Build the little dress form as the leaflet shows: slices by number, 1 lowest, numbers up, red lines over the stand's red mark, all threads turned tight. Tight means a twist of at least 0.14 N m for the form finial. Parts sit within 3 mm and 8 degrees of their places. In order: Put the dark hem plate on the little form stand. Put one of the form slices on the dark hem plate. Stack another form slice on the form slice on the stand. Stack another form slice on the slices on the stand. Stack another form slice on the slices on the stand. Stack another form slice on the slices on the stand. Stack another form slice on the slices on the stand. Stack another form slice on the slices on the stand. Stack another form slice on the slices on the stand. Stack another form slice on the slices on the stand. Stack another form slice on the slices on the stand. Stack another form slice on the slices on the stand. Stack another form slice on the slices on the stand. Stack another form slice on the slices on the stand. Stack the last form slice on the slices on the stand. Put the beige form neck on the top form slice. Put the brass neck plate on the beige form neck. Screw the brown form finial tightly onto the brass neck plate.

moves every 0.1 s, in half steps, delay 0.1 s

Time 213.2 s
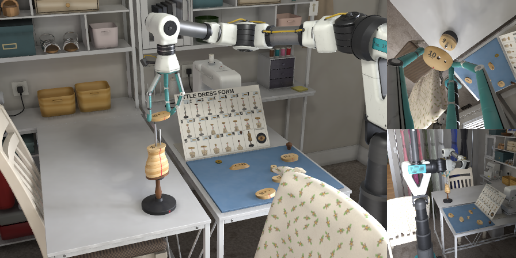C523 R474642618501600500574499567049t500417700i505502700m496502699e544588669

hold
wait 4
R504496499
hold
hold
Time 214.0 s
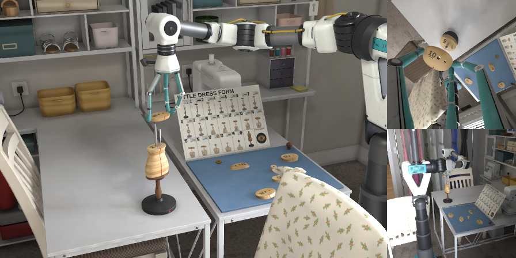C523 R474642618500600500574500568049t500417700i505502700m496502699e544589670

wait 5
R495500510t500508502i489494496m511494496
R486502523t500509502i488493495m512494495
R480508532
R479512533501498502500
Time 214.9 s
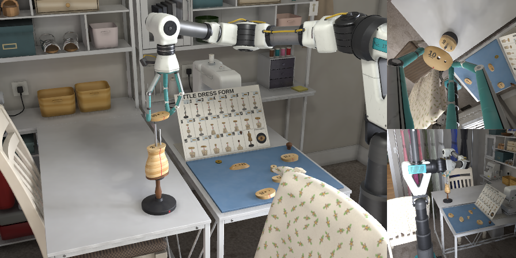C523 R473642620500600500574500568049t500417700i505502700m496502699e545588670

R485516524
R493518512
R499516503
R503514501
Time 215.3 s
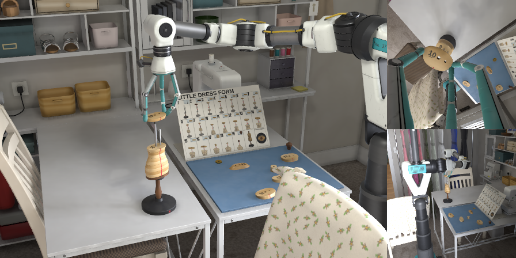C523 R470645624500600500573500568049t500417700i505502700m496502699e545589670

R502514499
R503514498
R503514498
R503514498
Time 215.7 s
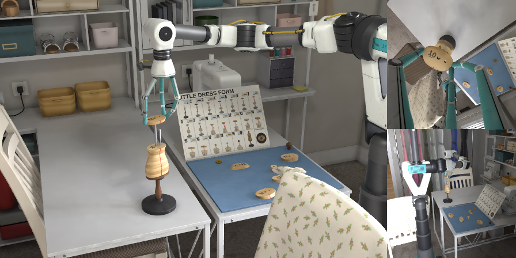C523 R469648624500600500573500568049t500417700i505502700m496502699e545590670

hold
R504504499
hold
hold
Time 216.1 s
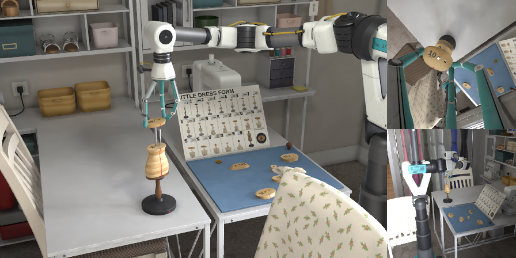C523 R469650624500600500573500568049t500417700i505502700m496502699e545590670

hold
R503512498
R503526498
R503536498
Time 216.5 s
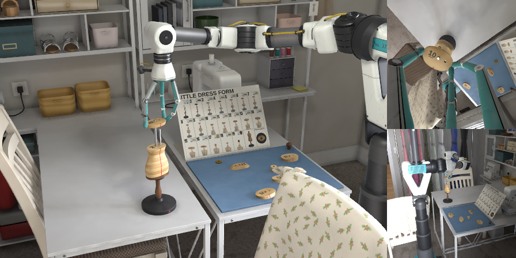C523 R470651624500600500573500568049t500417700i505502700m496502699e545591671

R503538498
R503546498
R503556498
R502566499
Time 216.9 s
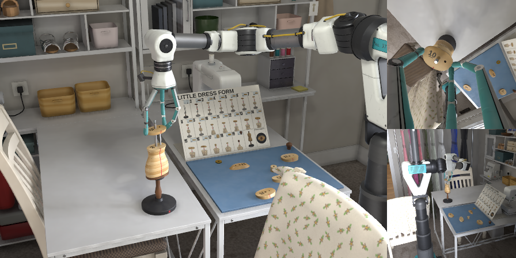C523 R470658624500600500573500568049t500417700i505502700m496502699e546593671

R504570499
R504556499
R503540498
R503520498
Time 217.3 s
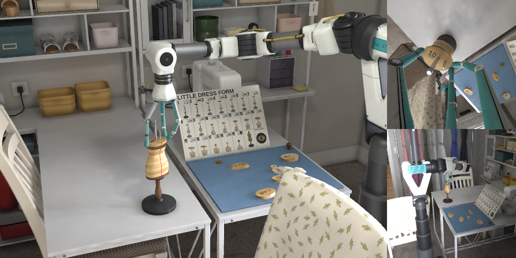C523 R470669624500600500573500568049t500417700i505502700m496502699e547597670

hold
hold
hold
hold
Rt500502501i503502500m497502500
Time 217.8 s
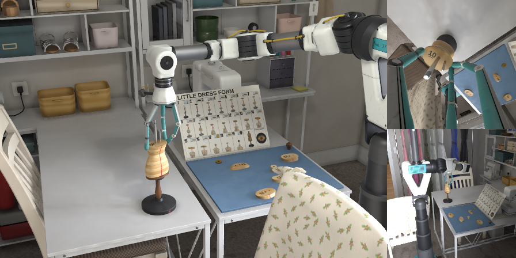C523 R470671624500600500573500568049t500417700i505502700m496502699e547598670

hold
Rm497502500
Rt500502501i502500499
hold
Rt500501501i500499500
Rt500500501i499500501
Rt500500501
Rt500498500
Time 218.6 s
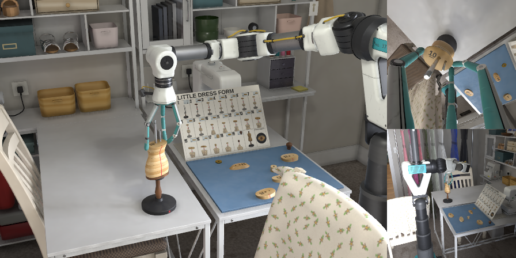C523 R470671624500600500573500568055t500416701i508504699m492504699e547598670

Rt500494499
Rt500493498
hold
Rt500499499
hold
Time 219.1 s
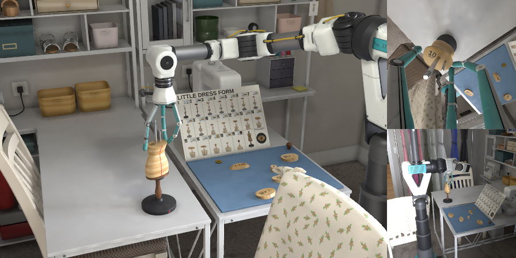C523 R470671624500600500573500568060t500408700i507505700m492504699e547598670

R502486499
R504470499
R506438501t500499500
R506404501
R506380501
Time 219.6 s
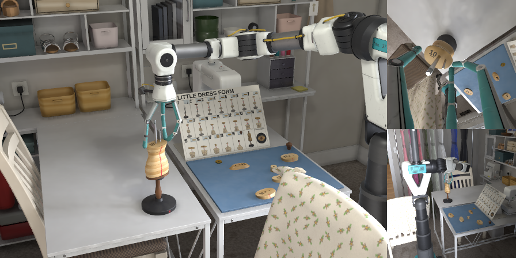C523 R470668624500600500573500568060t500408699i507505700m492504699e547597671

R504370499499502498500
R516382506
R534400519501506497500
R566428538502508499500
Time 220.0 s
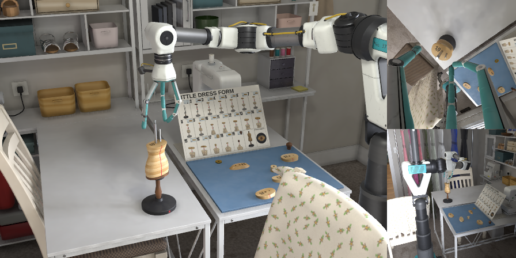C523 R470649625500600500574500568060t500408699i507505700m492504699e546590671

R600454562500510500500
R627480577500510500500
R643498588500510500500
R648516588499510498500
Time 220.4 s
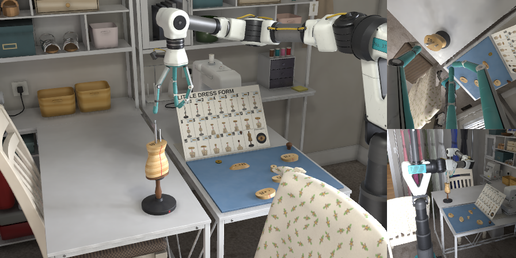C523 R483640633499600500577500564060t500408699i507505700m492504699e555586683

R648532588501510497500
R644548585501510497500
R641560585501510497500
R637572583499510498500
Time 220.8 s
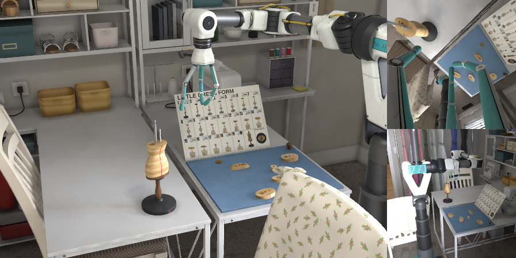C523 R505644648499600500580500560060t500408699i507505700m492504699e578578700

R633578580499510498500e638408539
R632582579499510498500e626418525
R631584577499510498500e614426514
R631586580499510498500e607432507
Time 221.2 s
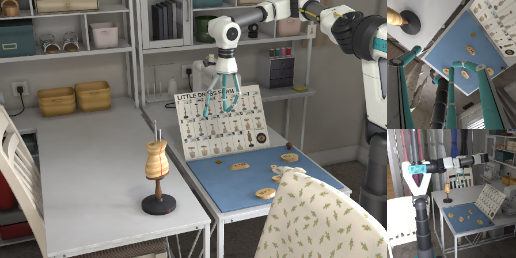C523 R527657661500600501583500555060t500408699i507505700m492504699e600563707

R631588580497510499500e595440500
R631588580498510501500e585448495
R629586578500510500500e575456494
R629586578500510500500e565466494
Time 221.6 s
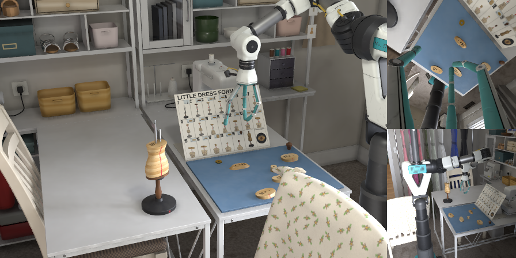C523 R547671674500600500586500551060t500408699i507505700m492504699e616553708

R629586578500512500500e555476493
R629586578500512500500e549486494
R631588580500510500500e538496497
R629586578500510500500e533508500
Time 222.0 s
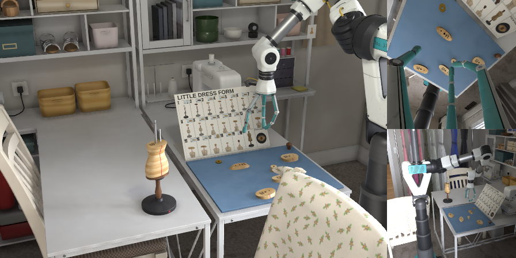C523 R568686687500600500589500545060t500408699i507505700m492504699e626548707

R628588579500510500500e531518504
R628586579502510499500e532532505
R628588579502510499500e540546507
R621590572502510499500e546560508
